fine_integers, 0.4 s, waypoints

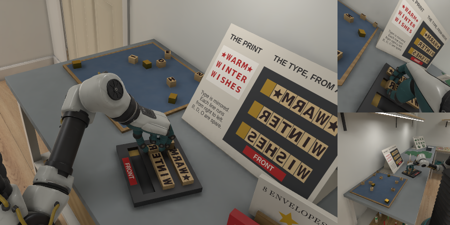R 375 -381 39, 3 -5 -100, 70 -71 6, 22, tips 16 29 124, 24 66 125, 6 66 125, -10 43 56, -22 42 51. Base. Camera -206 -663 635, 73 31 -60, 43 -90 6
37538,-38078,3856,28526,11689,167,2238,1560,2880,12403,2409,6643,12508,648,6595,12502,-1050,4277,5558,-2184,4178,5073,0,0,0

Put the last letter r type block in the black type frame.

37186,-38669,3299,28906,11866,-57,782,1713,4266,12006,2233,5888,12335,568,5822,12215,-984,4225,5606,-2137,4174,5074,23,-22,0
